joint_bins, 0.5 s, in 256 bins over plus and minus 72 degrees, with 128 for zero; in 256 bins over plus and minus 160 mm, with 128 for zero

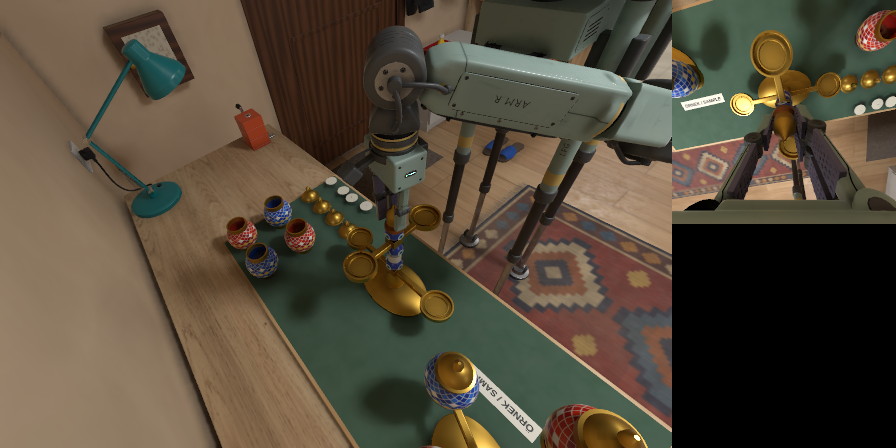R joints -64 108 68 104 66 106 -31, 661 64 264, 0 0 -100, -27 -96 0, 26. Torso joints 613. Base. Camera 926 312 664, -34 -57 -75, -76 63 -14

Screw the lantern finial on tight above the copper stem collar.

128 129 128 128 128 128 228 44 128 128 128 128
